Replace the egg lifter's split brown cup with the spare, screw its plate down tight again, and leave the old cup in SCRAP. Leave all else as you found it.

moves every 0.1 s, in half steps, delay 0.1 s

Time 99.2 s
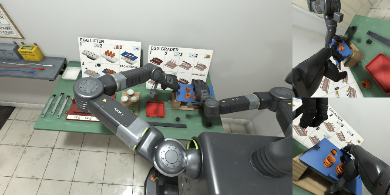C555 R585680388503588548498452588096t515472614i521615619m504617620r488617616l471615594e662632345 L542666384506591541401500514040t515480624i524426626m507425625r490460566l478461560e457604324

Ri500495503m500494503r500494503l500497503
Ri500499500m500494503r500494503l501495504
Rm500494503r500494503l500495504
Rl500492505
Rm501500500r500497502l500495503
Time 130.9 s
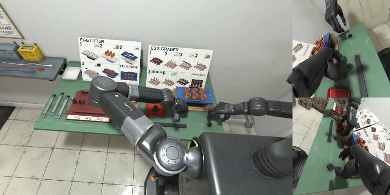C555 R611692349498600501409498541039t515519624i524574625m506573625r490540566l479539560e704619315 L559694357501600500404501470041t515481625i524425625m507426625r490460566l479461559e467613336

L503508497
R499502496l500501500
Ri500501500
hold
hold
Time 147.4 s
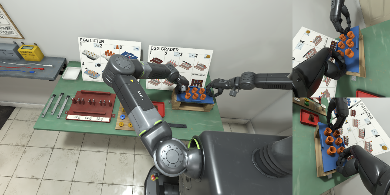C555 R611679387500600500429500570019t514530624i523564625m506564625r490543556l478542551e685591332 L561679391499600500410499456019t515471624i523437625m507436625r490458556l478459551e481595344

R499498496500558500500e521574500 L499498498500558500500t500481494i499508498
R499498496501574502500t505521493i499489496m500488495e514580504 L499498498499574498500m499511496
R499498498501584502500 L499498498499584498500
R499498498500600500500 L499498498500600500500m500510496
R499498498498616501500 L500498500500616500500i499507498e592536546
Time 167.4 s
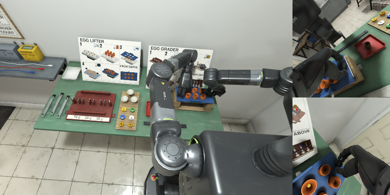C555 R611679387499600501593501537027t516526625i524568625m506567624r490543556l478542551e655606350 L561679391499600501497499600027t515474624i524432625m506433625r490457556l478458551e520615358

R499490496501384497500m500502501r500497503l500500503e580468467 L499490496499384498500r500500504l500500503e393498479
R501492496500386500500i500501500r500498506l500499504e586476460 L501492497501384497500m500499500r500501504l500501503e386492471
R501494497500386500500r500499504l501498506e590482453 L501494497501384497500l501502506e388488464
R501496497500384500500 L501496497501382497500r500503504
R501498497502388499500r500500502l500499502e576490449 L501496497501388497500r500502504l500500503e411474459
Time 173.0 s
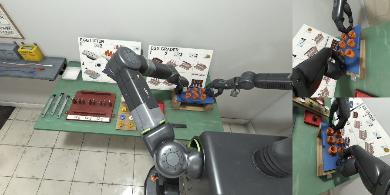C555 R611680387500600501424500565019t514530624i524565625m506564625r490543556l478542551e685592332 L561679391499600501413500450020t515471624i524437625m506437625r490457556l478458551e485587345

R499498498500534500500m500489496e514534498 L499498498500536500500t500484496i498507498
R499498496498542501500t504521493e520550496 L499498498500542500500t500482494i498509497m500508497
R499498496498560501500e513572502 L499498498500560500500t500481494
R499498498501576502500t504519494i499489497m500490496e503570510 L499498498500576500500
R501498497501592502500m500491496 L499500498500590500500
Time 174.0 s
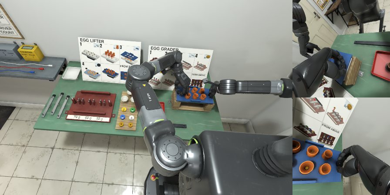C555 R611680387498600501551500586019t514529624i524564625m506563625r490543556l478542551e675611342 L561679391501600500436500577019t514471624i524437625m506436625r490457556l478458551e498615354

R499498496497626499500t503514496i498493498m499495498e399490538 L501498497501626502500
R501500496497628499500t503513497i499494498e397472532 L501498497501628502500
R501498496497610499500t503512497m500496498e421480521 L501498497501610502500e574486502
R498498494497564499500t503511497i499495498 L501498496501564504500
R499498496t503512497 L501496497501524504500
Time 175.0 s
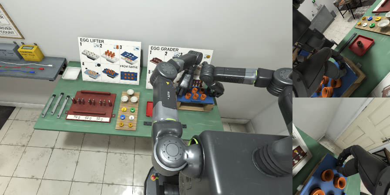C555 R611680387500600501600500498019t515529624i524564625m506563625r490543556l478542551e651609351 L561680391500600500535500594019t515471624i524437625m506437625r490457556l478458551e525614358

R499498498500498500500t501506499i499497499m500498499 Lt500493498i499503499m500503499
R499500498500496500500t500499500i500501500m501501500 L499500498502496499500t500501500i500499500m500499500
R499500498500494500500i500502500m501502500 L499500498502494499500t500501500
R499498498500490500500t500498500i500502500m501502500 L499498498500488500500t500502500i500499500m500498500
R499496498500458500500t500498500i500502500m500503500 L499496498500458500500t500502500i500498500m500498500
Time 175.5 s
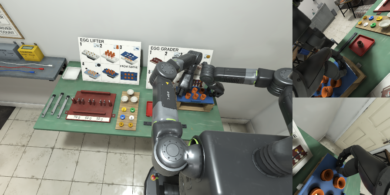C555 R611680387500600501600500501023t515527625i524566626m506565625r490543556l478542551e651609351 L561680391500600500532500595023t515473624i524435625m506435625r490457556l478458551e524613358

R502492499500416500500t500497500i500503500m500504500 L499494498500416500500t500503500i500497500m500497500
R501488497502392499500e561458481 L497490497500392500500e423504495
R499488496502386499500m500501500e569456474 L499490496500386500500t500501500i500498500r500501501l500500501e406494488
R499490496502386499500e578464467 L499488496502384499500m500499500r500502504l500502504e391492480
R499492498500384500500t500499500r500499502l500500502e585474458 L501492496501384497500l500501503e386494471
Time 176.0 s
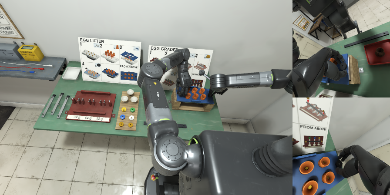C555 R611678387500600501562500579029t515525625i524569626m506568625r490543556l478542551e666600345 L561678391499600500447499585029t515476624i524432625m506432625r490458557l478459552e505614356

R501496497500384500500m500501501r500498506l501498505e588482453 L501494496501384497500i500499500r500501507l501503503e386490465
R501498497500386500500r500498504l501497505 L499496498501384497500r500501505l501502503
R501496497502392499500r500498507l501498505e572490450 L499496498501390497500m500499500r500501504l501502503e415472456
R501498497502396499500t501500500l500500503 L501498497501396497500r500500502l500500502
R502496499501410502500r500499504l500500503 L501496497502410499500r500500502l500500502
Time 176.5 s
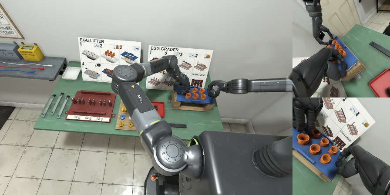C555 R611678387501600500477500597031t514524625i524569626m506569626r490540563l479539557e682597336 L561678391499600500401499512030t515476624i524431625m506431625r490460564l479462557e484611348

R503498501501434502500r500500502e506466486 L501498496502432499500r500500502e480448483
R501496504501450502500 L501498497502448499500
R501496502501456502500 L501498497502456499500l500499501e512444498
R501496502500458500500e490480501 L501498497500458500500e528426502
R501498502502458499500e506516500 L499498498500456500500
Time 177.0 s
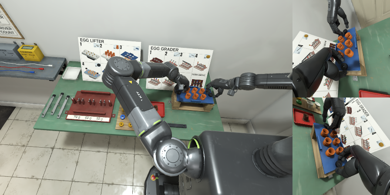C555 R611678387500600500430500572031t515524625i524569626m506569626r490540566l479539559e684589332 L561678391499600501409500459030t515476624i524431625m506430625r490460566l478461559e480597344

R500500500502458499500e524552497 L499498496500456500500e542430501
R503500497500460500500 L501496496500460500500e521468500
R503498497500460500500 L501498497500460500500e492512500
R499498498500460500500 L500498500502458499500
R497498499500458500500 L498498501501458497500
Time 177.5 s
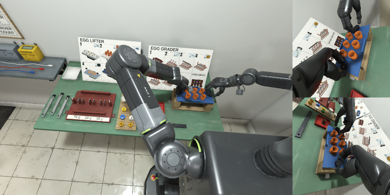C555 R612678387500600501410500543031t515524625i524569626m506569626r490540566l479539559e688598331 L561678390499600500429499429030t515476624i524431625m506430625r490460566l478461559e486586344

R497498499500450500500 L498496501502450499500
R499498498502430499500 L499498498500430500500
R499498498502408499500 L501498497500408500500e533524525
R499498498501394497500e433534548 L502498499502394499500
R499498498499388498500 L500496500502388499500
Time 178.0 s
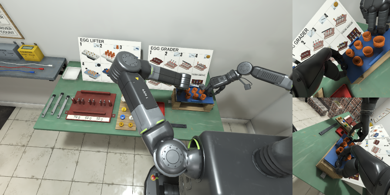C555 R611678387500600501403500475031t515524625i524569626m506569626r490540566l479539559e681612338 L561678391500600500491500400030t515476624i524431625m506430625r490460566l478461559e490594349

R499500498499384498500e398514557 L499498498500384500500e592514538
R497502497501384497500 L499502496500384500500
R497502499501382497500e388502544 L501504496501384502500e598524530
R499504498501384497500 L501506496498384501500
R499508498503382495500 L501508496498382501500
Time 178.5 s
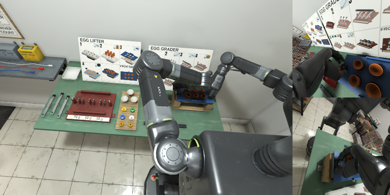C555 R611679387498600500461500408031t515524625i524569626m506569626r490540566l479539559e661615348 L561678391500600501574501432030t515476624i524431625m506430625r490460566l478461559e507599356

R499508498503392495500e423494516 L499510496498392501500e564542511
R500504500501430496500e452488507 L501506496498430501500
R502498499501470496500 L501500496500472500500
R501498497
hold
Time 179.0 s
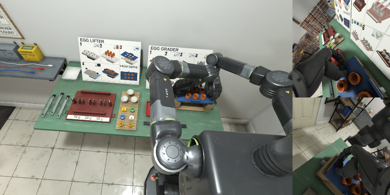C555 R611680387499600500522500403031t515524625i524569626m506569626r490540566l479539559e646614352 L561680390500600500599500489030t515476624i524431625m506430625r490460566l478461559e520606358

hold
R499498498502502499500t500506500i499494500m500494500 L500498500500502500500t500495500i500505500m500504500
R499498498500504500500 L498498501500504500500
R499498498500506500500t500506500i500494500 L500498500500504500500i500505500m500505500
R499498498500506500500t500509497i500496498m500497498r500500499 L499498498500506500500t500499500i500501500m501500500
R499498498500506500500t502519494i499492497m499492496r500500497l500500498 L499498498500508500500t501489497i499504498m500503498r500500499l501500499
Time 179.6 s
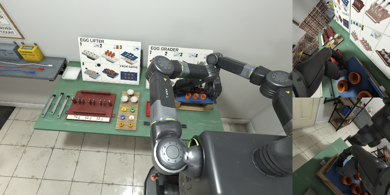C555 R611680387500600500520500402023t515527625i524564626m507565626r490540566l479539559e646614351 L561680391500600500599500486024t515474625i524435625m506434625r490460566l478461559e520606358

R499498498500516500500t502521493i498491497m499491496l501500497 L497498499500516500500t502479493i498509497m500508496r500500497l501500497
R499498496501556502500t502521493i498491497m499491496r500500497 L497498499500554500500t503472489i498512496m499512495
R501498496503598501500t503523492i498490497m500489496r500500497l501501498e567510485 L497498499500596500500t503468487i498515495m499514495r500500497e450466488
R501498496501620502500t503524492i498488496m500488495l501501498 L497496497500620500500t504466485i498516494m499515494r500500497l501499498
R501498496499624503500r500500497l500500498e603502468 L497496497500626500500t503465484i498517494m500516493l501499498e416462478
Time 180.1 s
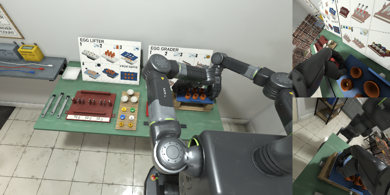C555 R611680387500600501483501402019t515530624i523563625m506564625r490540562l479540556e653615350 L562680391500600500587500451019t516470624i523438624m506436624r490460563l479461556e514602357

R499498498499628503500t503523492i499490497l500500498 L496498499500628500500t503468486i498515495m500514494r500500497l500499498
R499496498501628502500t504522493m500489496r500501497l500500498e613488446 L496498499502628499500t501471488i497513496m500512495r500500497l500500498e401478464
R501498497501624502500t504520493i499491497m500490496l500501498 L496498499502626499500t501474490i497510496m500510496l500500498
R501498497501620502500t504518494i498492497l500501498e585470444 L495498497500620500500t500479493i498508497m500508497r500499497l500499498e420484460
R499496498499604504500t504516495i498492498m499491497r499501498 L496498499500604500500t499483495i499507498m500506498
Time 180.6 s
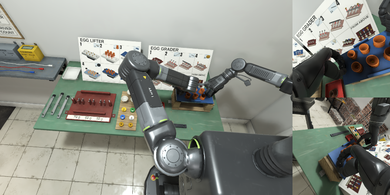C555 R611680387501600501405501470019t514530624i524563625m506565625r490541558l479540553e680614339 L562680391500600500496500400018t516470624i523438625m506436624r490460559l479460553e492595350

R499496498501584504500i498492498l500501499e538454469 L496498499500586500500t499485495i499507498l500499499e471490480
R499498498501574502500r500501499 L497500499500576500500r499499499l500499499e496462487
R499498498500566500500t502516495r500502499 L497500497499566498500t499483495
R499496498501552502500t501515495e484426501 L496500499499552498500t500480494i499509497m500509497r499499499
R499496498501540502500 L498500501500540500500t501477493i498511497m500511496r500498499e513484502
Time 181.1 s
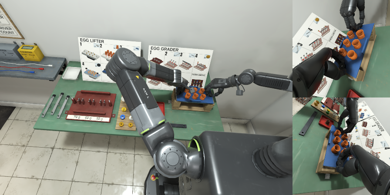C555 R611680387500600500410500544019t516530624i524564625m505564625r490542556l478542551e688602332 L561680390499600500429499430019t515470624i524437625m506435625r490458557l478458551e486587345

R499496498500536500500e478450505 L499500503502536499500t501477492
R499498496500534500500e492480500 L498500501500534500500t501478492i498510497e455568497
R499498496500534500500e504508499 L498498501500534500500t501478493i499509497m500509497
R499498496498534501500e513526496 L498498501500536500500t500480493i499508497e463578497
R499498496498538501500e518546496 L497500499499540498500t500481494m500508497
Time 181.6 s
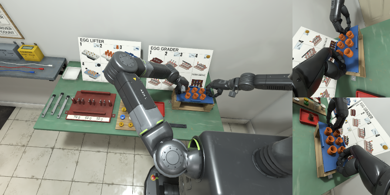C555 R611680387500600501429499570019t514530624i524564625m505564625r490543556l478542551e685592332 L561680391499600500410499456019t515470624i524438625m506436625r490457556l478458551e482594345

R499498496500554500500e518570498 L497498499499554498500t500482494i499507498
R501498497500572500500e508576506 L499498498500572500500t500483495
R501498497500586500500 L500498500500584500500m499508497
R501498497500602500500 L500500500500600500500i498507498
R499498498500618500500e429526554 L500500500498618501500e592540545
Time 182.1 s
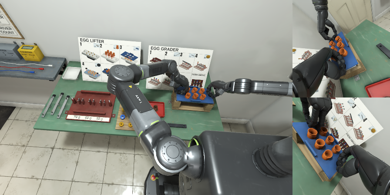C555 R611680387500600500473500596019t515530624i524564625m505564625r490543556l478542551e688606333 L561680391499600500400499507019t515471624i524438625m507435625r490457556l478458551e482610347

R499498498499624503500 L500498500497626499500
R501498497498628501500e398512557 L502498499497628499500e626514542
R501498497498628501500t505515496 L503498497498628501500
R501498497497628499500e397500541 L503498497501630502500e627496523
R503498495497626499500e405472530 L503498495499626503500
